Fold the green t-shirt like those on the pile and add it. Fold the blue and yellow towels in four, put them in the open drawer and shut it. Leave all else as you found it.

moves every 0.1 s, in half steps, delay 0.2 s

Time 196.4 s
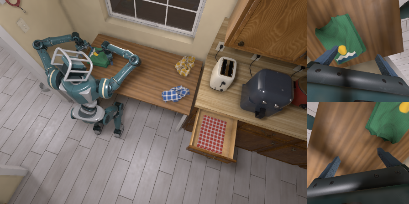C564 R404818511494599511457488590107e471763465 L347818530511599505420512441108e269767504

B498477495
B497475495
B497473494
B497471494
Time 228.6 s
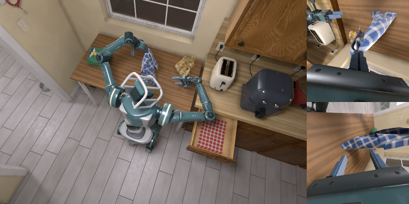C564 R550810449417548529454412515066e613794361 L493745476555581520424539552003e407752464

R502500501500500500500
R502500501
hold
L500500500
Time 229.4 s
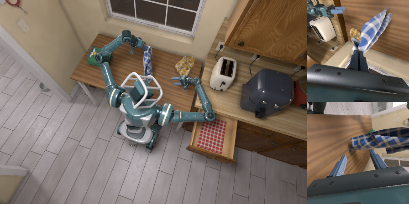C564 R549810449416547528456412515066e613794361 L492744477556580520424540551003e406752464

hold
hold
hold
hold
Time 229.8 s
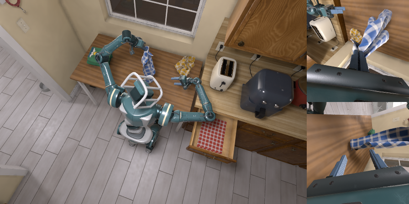C564 R549810449416547528456412515066e613794361 L492744477556580520424540551003e406752464

hold
hold
hold
hold
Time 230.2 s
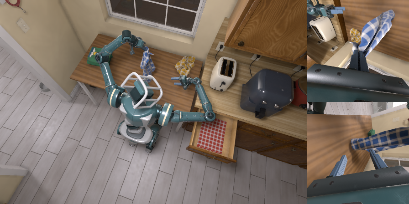C564 R549810449416547528456412515066e613794361 L492744477556580520424540551003e406752464

hold
hold
hold
hold
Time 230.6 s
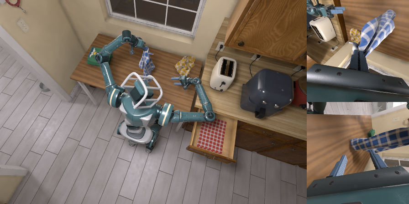C564 R549810449416547528456412515066e613794361 L492744477556580520424540551003e406752464

hold
hold
hold
hold
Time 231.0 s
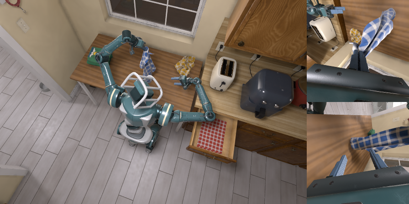C564 R549810449416547528456412515066e613794361 L492744477556580520424540551003e406752464

hold
hold
hold
hold
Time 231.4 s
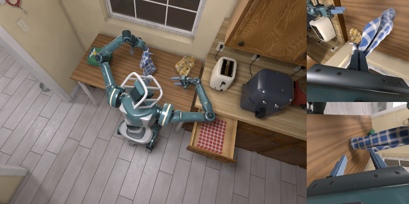C564 R549810449416547528456412515066e613794361 L492744477556580520424540551003e406752464

hold
hold
hold
hold
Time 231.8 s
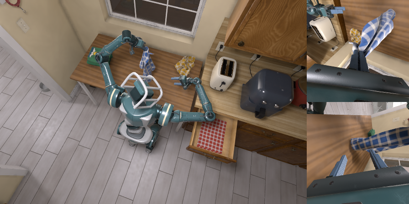C564 R549810449416547528456412515066e613794361 L492744477556580520424540551003e406752464

hold
hold
hold
hold
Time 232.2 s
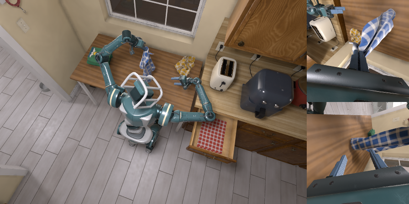C564 R549810449416547528456412515066e613794361 L492744477556580520424540551003e406752464

hold
hold
hold
hold
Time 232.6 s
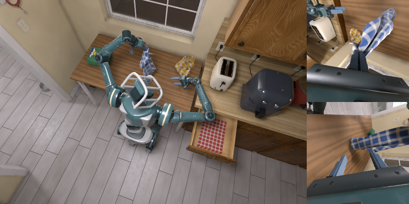C564 R549810449416547528456412515066e613794361 L492744477556580520424540551003e406752464

hold
R490476508501500502500e499490510
R480450513502500507497e499482518
R477440517502500507500
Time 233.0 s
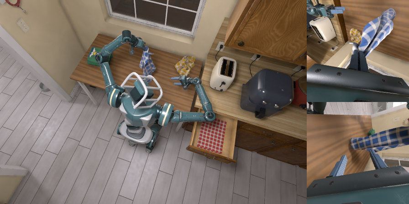C564 R548806450416546529457411514064e613793361 L492744476556580520424540551003e406751464

R477440517502500507500
R477440517502500509500
R479440517502500509500
R477440517502500507500
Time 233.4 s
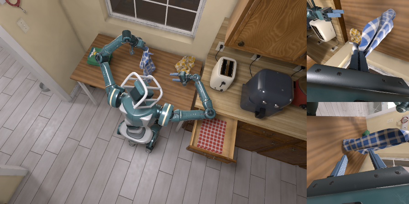C564 R543794453413541529462409513063e613790367 L492744477556580520424540551003e406751464

R477440517504500507496
R477442517504500507500
R479442517502500509500e493476527
R479440517502500509500
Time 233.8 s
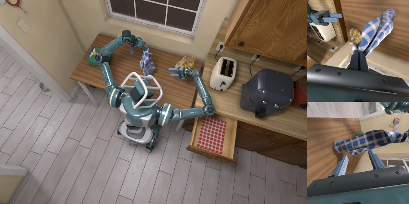C564 R538781457411535530466406511059e612787373 L492744477556580520424540551003e406751464

R477440517502500507497
R477440517502500507500
R479442517502502507500
R479442517502502509500
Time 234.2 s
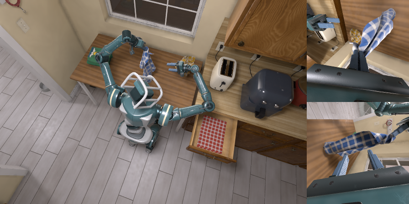C564 R534769460410531530471405510056e610782380 L492744477556580520424540551003e406752464

R480444513504500507500
R487466509
hold
R500500500499500502500
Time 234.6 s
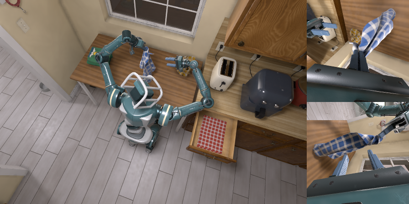C564 R530759463409526531475404508056e608779385 L492744477556580520424540551003e406752464

hold
hold
hold
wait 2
R500500500496502501497
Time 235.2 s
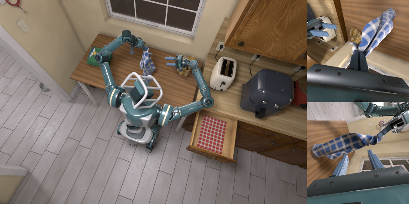C564 R530759463408526531476403509056e608779385 L492744477556580520424540551003e406752464

R497498503469508508500
R494496507441512519500e493476502
R494494509427516524500
R496494507425516524500
R494494507425516524500
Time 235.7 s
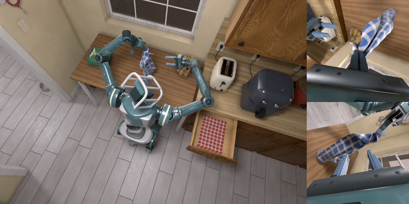C564 R529758465408526529489411544053e607775386 L492744477556580520424540551003e406752464

R494494507425516524497
R494494507426518522500e491476502
R494494507426518522500e492474500
R494494509430516521500e491476504
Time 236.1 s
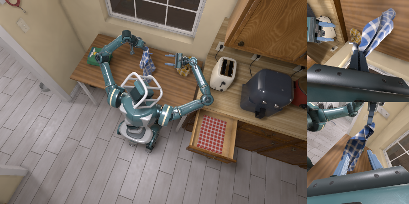C564 R528757466407526526507442581050e605771387 L492744477556580520424540551003e406752464

R494494509435514518500e490480506
R492494508438512516500e488480505
R492494506438512516497e488480507
R492494506438512516500e490482506
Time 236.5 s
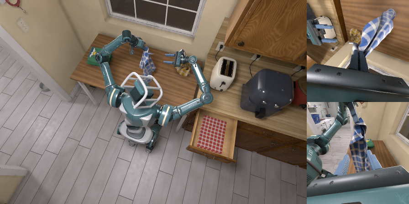C564 R526756468406525523524498597050e603766388 L492744477556580520424540551003e406752464

R494494507438514516500e490482506
R492494508438514516500e488482505
R492494508438512516500e488482505
R492494506436512516500e488482505
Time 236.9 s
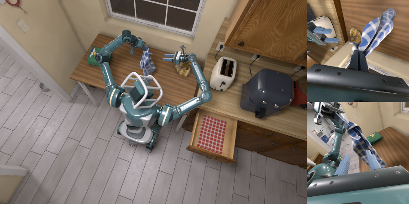C564 R525754469405524522530539587047e600762389 L492744477556580520424540551003e406752464

R492494506436512516497e488482505
R487496509434512515500e484480506
R483498510430512514500e481476509
R481498509428512514500
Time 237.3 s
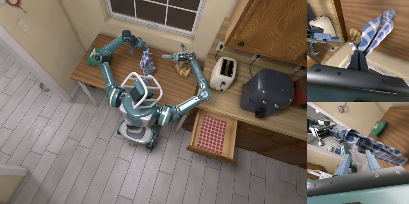C564 R523753471404522519528582550044e597758391 L492744477556580520424540551003e406752464

R480498507426512513500
R479498509426512513500
R479498509428514514497
R479496509428514514500e477476508
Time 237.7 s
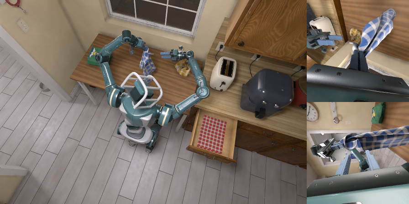C564 R519753472404522516523597505044e593754393 L492744477556580520424540551003e406751464

R481496507432512513500e475476508
R488498505457506507500
hold
R500500500
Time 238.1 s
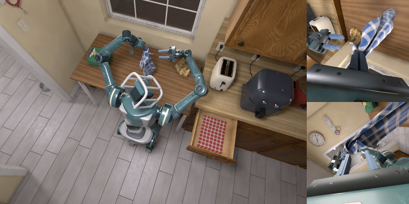C564 R515752474403520514512589455041e589749395 L492744477556580520424540551003e406752464

hold
hold
hold
hold
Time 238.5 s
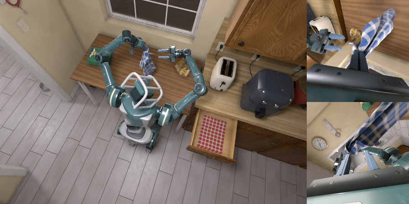C564 R515752475403520514512588453041e589749395 L492744477556580520424540551003e406752464

hold
hold
hold
R487502501
R476506504
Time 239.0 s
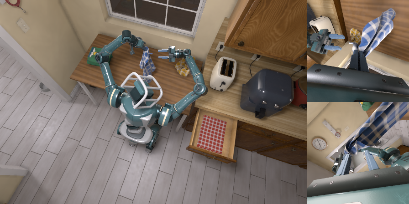C564 R515752474403520514512588453041e589749395 L492744477556580520424540551003e406752464

R470508504
R470508504
R470508504
R470508504
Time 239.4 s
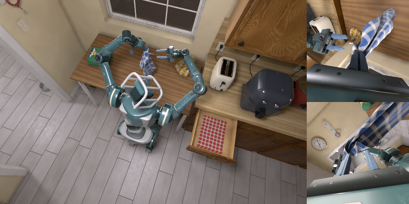C564 R510753475403520514512588453041e587749397 L492744477556580520424540551003e406752464

R470506504
R472506503
R482504504
hold
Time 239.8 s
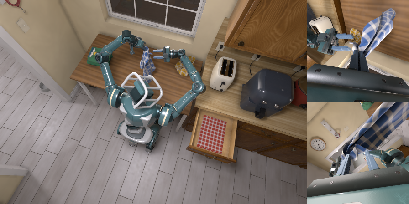C564 R503755476403520514512588453041e585749400 L492744477556580520424540551003e406752464

hold
hold
hold
R498502499499502502481
R496502501499500502460
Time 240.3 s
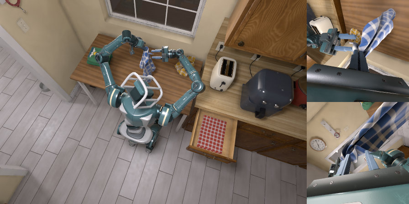C564 R502755476403520514512588453041e585749400 L492744477556580520424540551003e406752464

R496500501500500500500
hold
hold
hold
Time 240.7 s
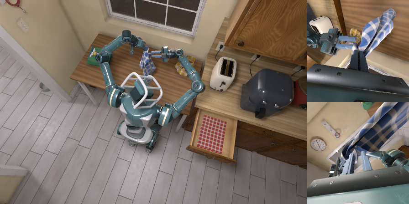C564 R501755477403520514511588453011e585749400 L492744477556580520424540551003e406752464

hold
hold
hold
hold
hold
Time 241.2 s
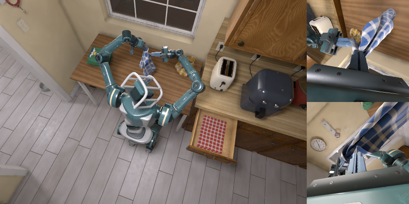C564 R501755477403520514511588453001e585749400 L492744477556580520424540551003e406752464

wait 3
L500500500500500500530
L498498499500500500539
R501500498499498498500 L484484498
L470470496500500500536
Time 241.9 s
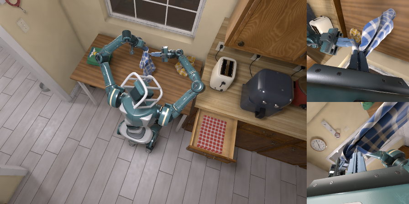C564 R501755477403520514511588453001e585749400 L492744477556580520424540551013e406752464

R498500499500500500500 L462462494
R500500500 L465466493498500499519
R504496501496502501500 L472486497491494495500
R504492499491502502500 L481506501484488491500
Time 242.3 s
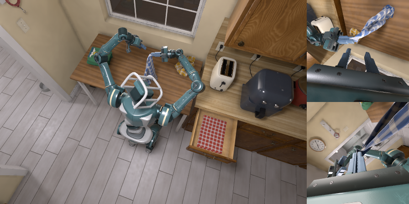C564 R501756476403520514512587453001e585749400 L485736475556580520424541551049e404750461

R502490499489502501500 L485514502478484488500
R505490497487502503500 L487514503479484486500
R505490497487502503500e494488492 L487514501479484486500
R505490497487502501500 L487514503478486488500
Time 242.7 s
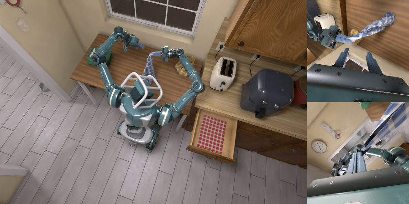C564 R502753476403520513509583445001e584748399 L481739476562577514424555534050e399753462

R503490497489502501500 L487514503478486488500
R505490497489504503500 L487514503478486488503
R505490497487504503500 L487514503478484488500
R505490497487502501500 L487512503478484488500
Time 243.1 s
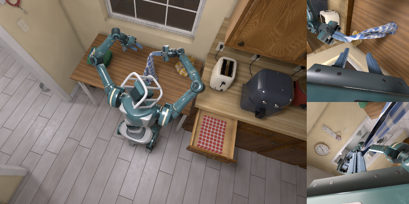C564 R503752475403520514507579439001e584746398 L478741476567574510426564518053e394759462

R505490497487502501500 L485512502479484486500
R505490497489502501500 L487514503479486486500e467522491
R504490499489502503500 L487514503478486488500
R504490499487502503500 L487512503478486488500
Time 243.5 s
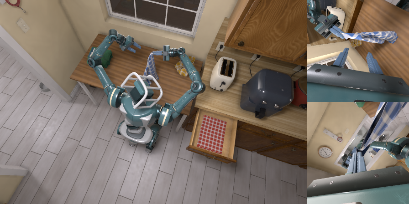C564 R504749475403520514506573432001e583744397 L476744477573568506431573499053e387764461

R505490497487502501500 L487514503478484488500
R503490497489502501500 L485512502478484488500
R503490497489502503500 L485512502481486487500
R505490497487502503500 L486512505481486487500
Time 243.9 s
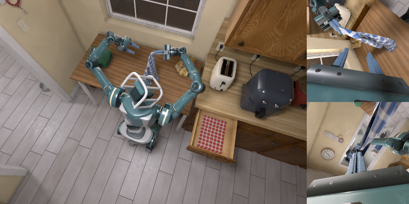C564 R505747474403520513504567426001e583743396 L473747477578563504440577479053e381769459

R507490498487502501500 L486514505478484488500
R505490497489504501500 L487514503478486488500
R502490499488508499500 L489518503476488489500
R502490499488512499500 L489520503473492491500
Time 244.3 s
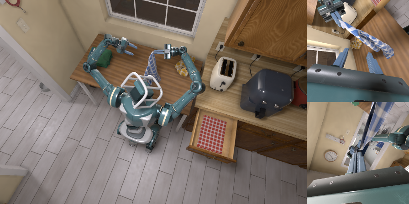C564 R506745474403520514501560420001e582742395 L470750478583555504450577461053e375774456

R501490498488514497500 L489524503471494492500
R502490499486516496500e501492480 L489524503471494492500
R502488499486516496500e501492482 L489524503473494493500
R503488497488514497500e501492482 L489524503473492493500
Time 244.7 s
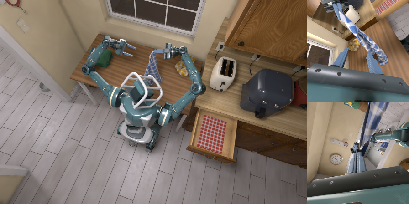C564 R506743474405524521494552415001e582740391 L467755479586550498458570442053e371779454

R503490497488514497500e502494484 L489524501470492494500
R502490499488514497500e504496486 L489522501471494492500
R504488499488516497500e502496486 L489522503473494493500
R502488499488514497500e502496486 L489522503473494493500
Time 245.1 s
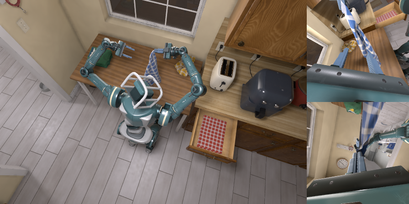C564 R507741473409528529486545412001e582738387 L465760480589545492465558426053e368784451

R503490497488514497500e501496488 L489524503471494492500
R503490497488514497500e499494487 L491524504471494492500
R502490499486516496500e497494489 L491522504473492493500
R502488499486516496500e496494491 L489522503473492493500
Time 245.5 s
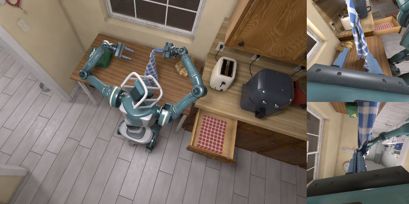C564 R508738473413534536477537410001e582737384 L463765480592537488471542414053e364787447

R503488497488514497500e496494491 L489522503473494493500
R503490497488514497500e494492490 L488522505471494492500
R504490499488514497500e494492492 L488522505471494492500
R503490497488514497500e493494494 L489524503473494493500
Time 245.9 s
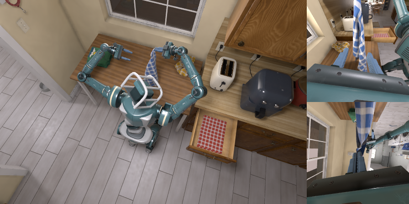C564 R509736472418540542468530410001e581736382 L460769481594530486478525406053e361791442

R503490497488516497500e493494494 L489524503473492493500
R503490497488514497500e493494494 L490520506473494493500
R502494499492508498500e496494499 L493512504483496495500
L498506501
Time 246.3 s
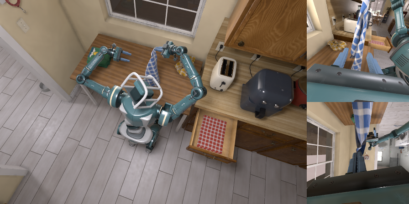C564 R509734471425546547459522412001e580735381 L458775482597520485484504401053e359793438

R500500500
hold
hold
hold
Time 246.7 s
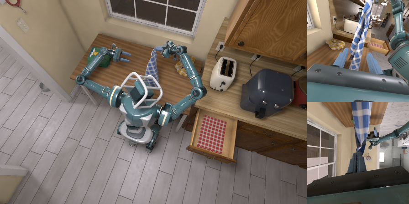C564 R509734471425546547458522412001e580734381 L457775482597520486485503401053e358793437

hold
hold
hold
hold
